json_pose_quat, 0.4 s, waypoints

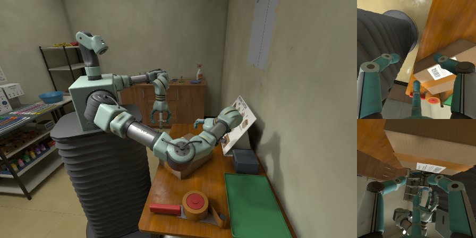R 495 -208 209, -23 73 -64, -97 -10 24, 52, tips 0 -34 147, 30 17 147, -29 17 146. L 324 -18 206, -10 -4 -99, 95 30 -10, 81, tips 0 49 147, 42 -24 146, -42 -24 147. Base. Camera 140 -890 662, 29 85 -44, 94 -34 -3
{"right": {"position": [0.495, -0.208, 0.209], "rotation": [0.194, -0.638, 0.644, 0.376], "gripper": 0.052, "thumb": [0.000, -0.034, 0.147], "index": [0.030, 0.017, 0.147], "middle": [-0.029, 0.017, 0.146]}, "left": {"position": [0.324, -0.018, 0.206], "rotation": [0.029, -0.591, -0.805, 0.043], "gripper": 0.081, "thumb": [0.000, 0.049, 0.147], "index": [0.042, -0.024, 0.146], "middle": [-0.042, -0.024, 0.147]}, "base": [0.000, 0.000, 0.000]}

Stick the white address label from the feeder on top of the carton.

{"right": {"position": [0.499, -0.221, 0.215], "rotation": [0.193, -0.638, 0.644, 0.375], "index": [0.030, 0.017, 0.146], "middle": [-0.030, 0.017, 0.146]}, "left": {"position": [0.322, -0.005, 0.212], "rotation": [0.029, -0.591, -0.805, 0.041], "gripper": 0.082}, "base": [0.000, 0.000, 0.001]}
